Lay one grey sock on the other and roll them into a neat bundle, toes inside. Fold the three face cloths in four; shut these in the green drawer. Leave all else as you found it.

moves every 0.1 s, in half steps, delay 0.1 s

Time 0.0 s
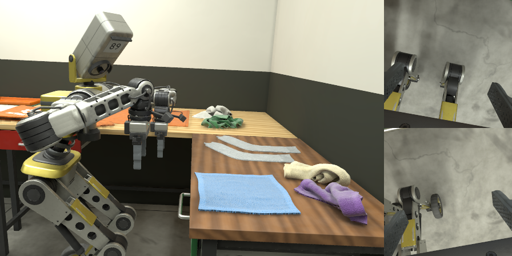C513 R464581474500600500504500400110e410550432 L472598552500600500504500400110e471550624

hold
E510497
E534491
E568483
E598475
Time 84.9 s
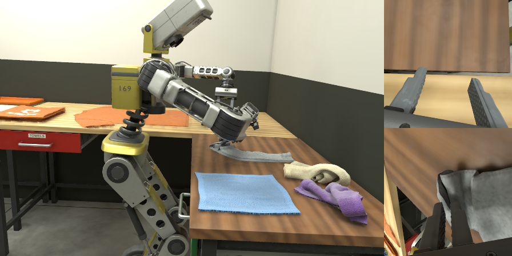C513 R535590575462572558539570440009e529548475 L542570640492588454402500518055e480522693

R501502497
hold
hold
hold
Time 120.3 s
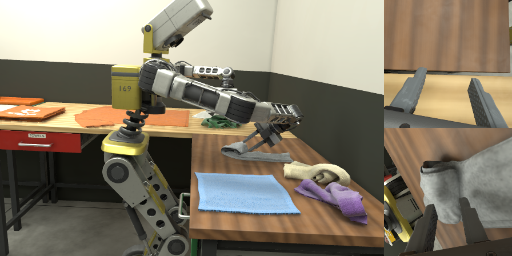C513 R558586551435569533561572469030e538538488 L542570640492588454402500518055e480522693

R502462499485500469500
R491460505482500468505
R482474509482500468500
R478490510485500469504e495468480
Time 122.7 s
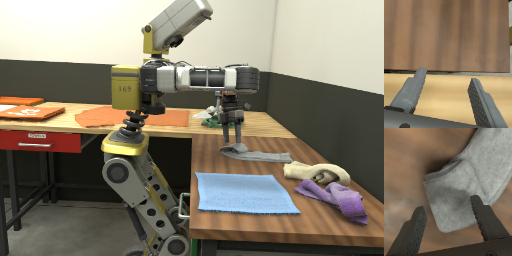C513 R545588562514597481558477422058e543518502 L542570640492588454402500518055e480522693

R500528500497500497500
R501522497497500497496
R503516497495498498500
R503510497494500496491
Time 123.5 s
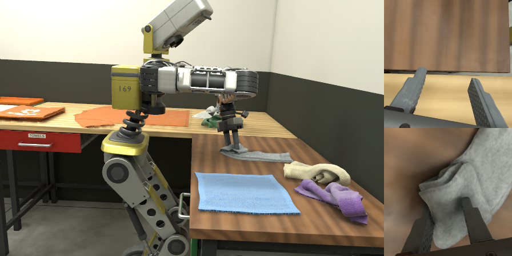C513 R546594560520594473556466425036e543521506 L542570640492588454402500518055e480522693

R506502494488500491490
R504502494488500491494
R504500494488500491500
R504500494488500491490
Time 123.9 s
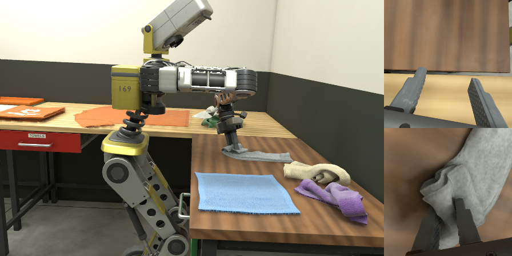C513 R547594559526590465554456428020e543520511 L542570640492588454402500518055e480522693

R506498492492500494500
R504498492497500497497
hold
R501502497
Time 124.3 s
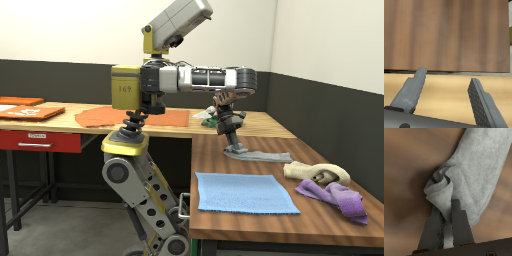C513 R548594558530587460552450430011e543520513 L542570640492588454402500518055e480522693

hold
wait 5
R497488497509496507500
R494476496518490515500
R492472494521486518500
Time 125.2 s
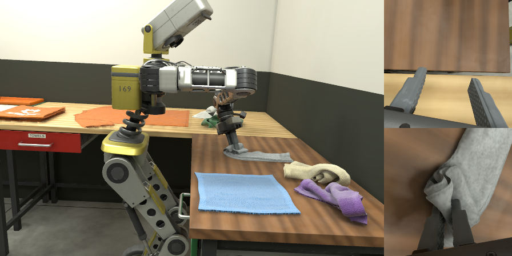C513 R548593557528588463554453430011e543519511 L542570640492588454402500518055e480522693

R489472493519484517500
R487472492519482517500
R486472490517480517500e489482440
R483476489514478516500
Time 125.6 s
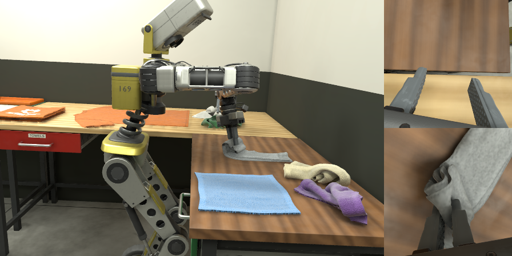C513 R546587556520596480567472432011e542516497 L542570640492588454402500518055e480522693

R481480490514474516500
R479482488512472517500
R476484487510472516500
R475490490510472516500
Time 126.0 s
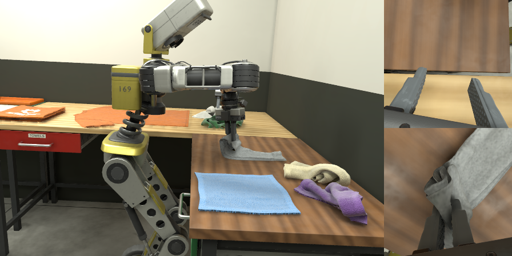C513 R542582553510599493582488444011e539515486 L542570640492588454402500518055e480522693

R474496492509470518500
R474498492507470519500
R475498494506472517500
R484498497505482509500
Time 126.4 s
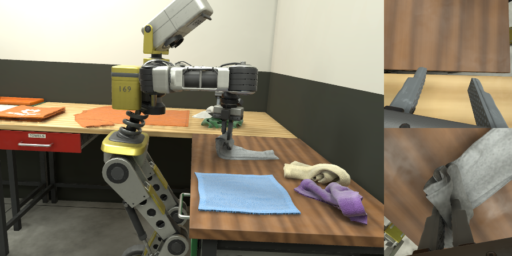C513 R536580551498600500593502463011e537516479 L542570640492588454402500518055e480522693

R495500498
hold
hold
hold
hold
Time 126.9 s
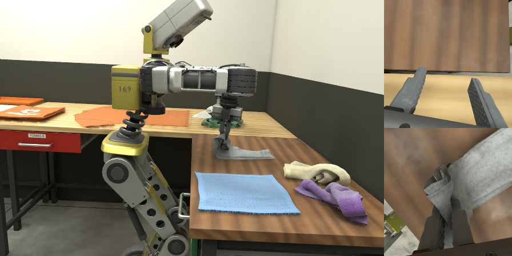C513 R534580551494600502595507471011e536517478 L542570640492588454402500518055e480522693

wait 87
R513496500501492510500
R525492498504482518500
R529490498505478520500
R529492498505480520500
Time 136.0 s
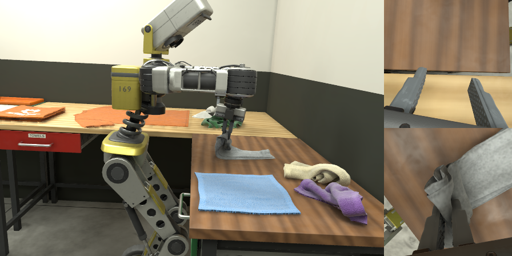C513 R537579550487599503596514477011e536518477 L542570640492588454402500518055e480522693

R527498499504482522500
R527502499502484523500
R528504501502486523500e512508528
R528506501502486525500
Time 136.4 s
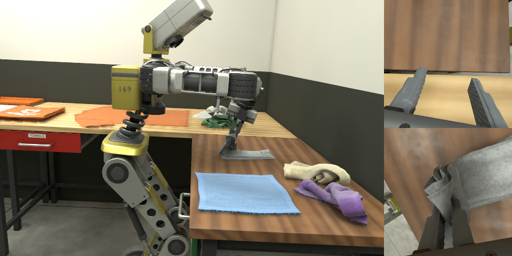C513 R543578550470595503595530491010e537521480 L542570640492588454402500518055e480522693

R526510501502488525500
R524514502500488525500
R524516502499490526500
R522516503499490526500
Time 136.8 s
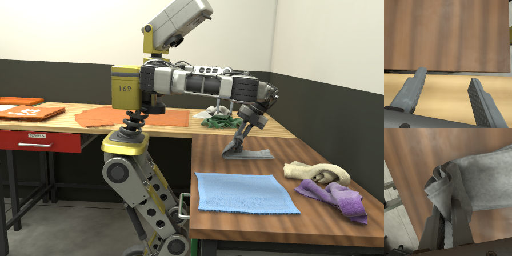C513 R549581550452588500588548500010e540524488 L542570640492588454402500518055e480522693

R522518501499490526500
R520520502499490526500
R518524502498492524500
R516524503497494522500
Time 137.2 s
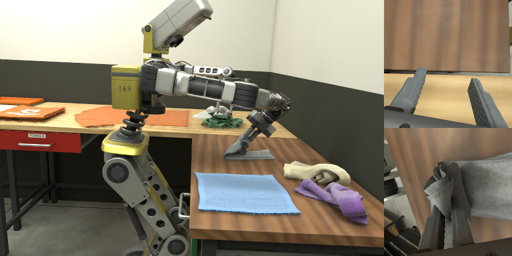C513 R554584551435576495576565506010e542530500 L542570640492588454402500518055e480522693

R511518502498496518500e501512563
R507512502498498513500e498500549
R503514501498498511500e499496551
R500516500498498511500e498488560
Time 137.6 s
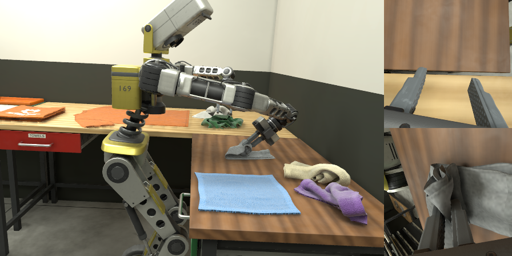C513 R556588551425566492565576507010e542534514 L542570640492588454402500518055e480521693

R510506503500500506500e493484558
R513498502
hold
hold
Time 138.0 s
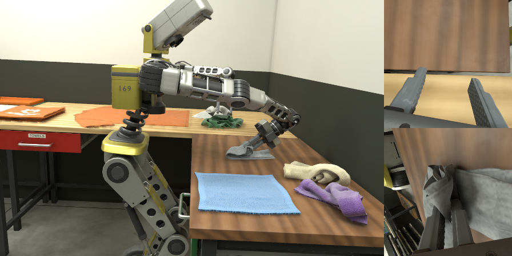C513 R557590552422561491561579508010e541532525 L542570640492588454402500518055e480522693

hold
hold
R495492498500502489500
R488484496502504480500
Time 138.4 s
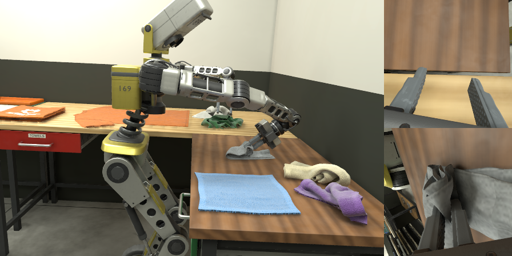C513 R557590552422562491562578507010e541532525 L542570640492588454402500518055e480522693

R485476495503506478500e511436416
R484474497501508474500e503448418
R484472497503508471500e495448421
R478476497502508470500
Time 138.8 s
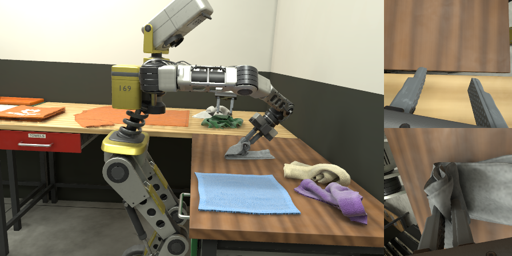C513 R554585551435576495576565505010e543518507 L543570640492588454402500518055e480521693

R474480499500510470500
R471480497500510470500
R471484497500512470500
R472490499498516471500
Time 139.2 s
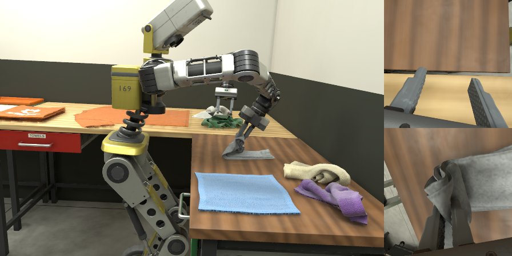C513 R549581550455589500589545499010e540506494 L542570640492588454402500518055e480522693

R472496499498518471500
R472498499496520472500e480456479
R473500501497522473500e480452492
R475504502495522474500
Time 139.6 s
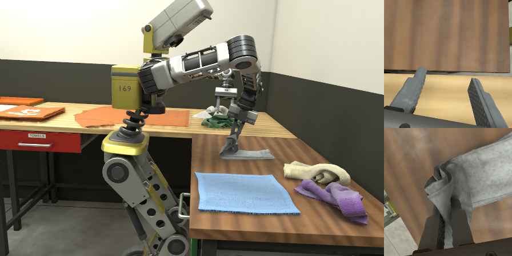C513 R543580550476597503596524485010e536497487 L542570640492588454402500518055e480521693

R478506504493524475500
R480510505491526475500
R481512507492526477500
R481512507492524477500
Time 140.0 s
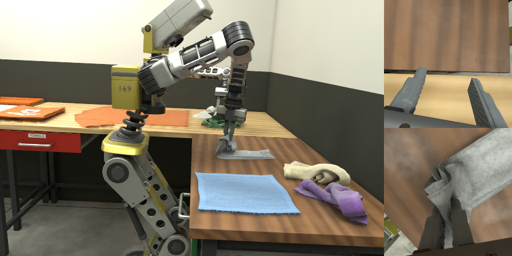C513 R538582551496600500594504467010e533487490 L542570640492588454402500518055e480522693

R483512506491524475500
R486516507489524476500e491468582
R486520509486524477500e491476594
R487520511484524478500
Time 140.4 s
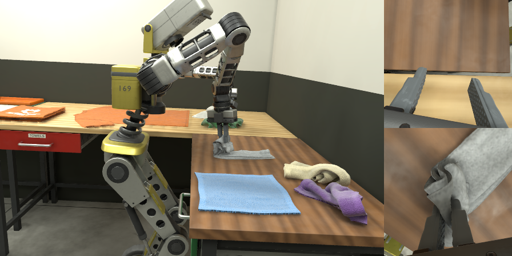C513 R534585553513599492586485451010e531479504 L542570640492588454402500518055e480521693

R488522508483524476500
R490522508482522474500
R490524508483520476500e499532581
R493526509481518477500e509550567
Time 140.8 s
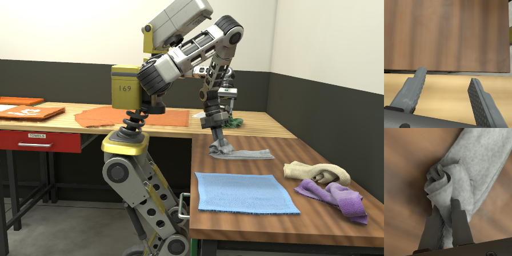C513 R532590555528593476572463441010e529479526 L542570640492588454402500518055e480522693

R497520503484514480520e508546548
R504504494e510524509
R502492495497502499526e513510483
R492490507e512516487
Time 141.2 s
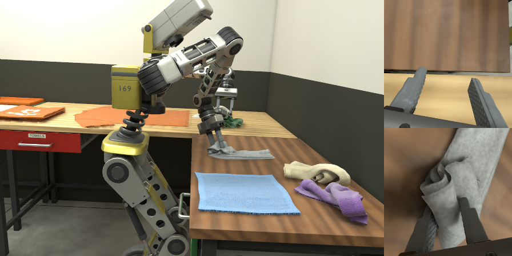C513 R531592555536587465562450440036e531487535 L542570640492588454402500518055e480521693

R478490523503500501500e514522491
R472486529505500502500e515524488
R471480527507500508500e514516480
R476474523514500514500
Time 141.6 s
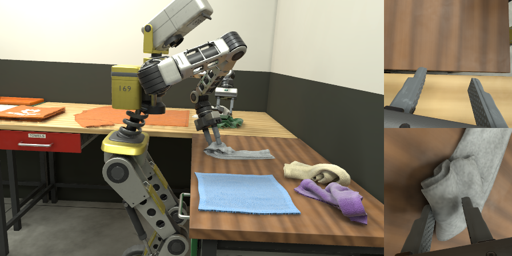C513 R527589559534588467563453439036e534491532 L542570640492588454402500518055e480522693

R484468516519500519503
R493458505521500522500
R506458494521500524500
R522466479524500526500
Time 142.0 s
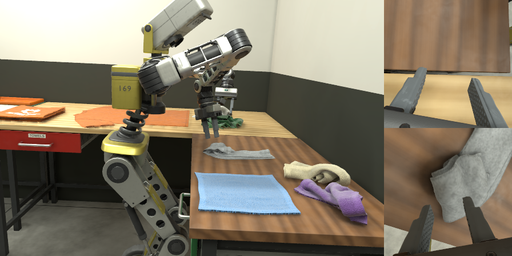C513 R524581562520596480569472433039e536490520 L542570640492588454402500518055e480521693

R526478476522500520500
R514490485
hold
R501500502500500500500
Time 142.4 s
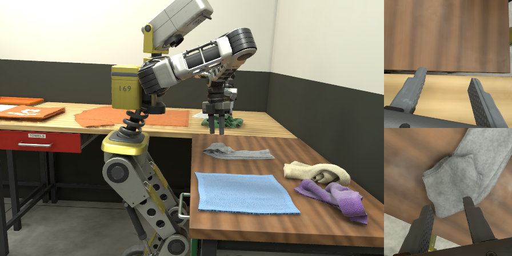C513 R528577558509599492571488431039e536490500 L542570640492588454402500518055e480521693

hold
hold
R506518492505500507477
R512534485508500512461
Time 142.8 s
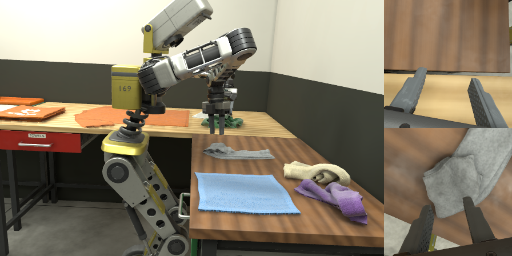C513 R528578558508599492571489431039e536490499 L542570640492588454402500518055e480521693

R515538482510500511500
R512536485510500509500
R506534492
R499530498503500501500
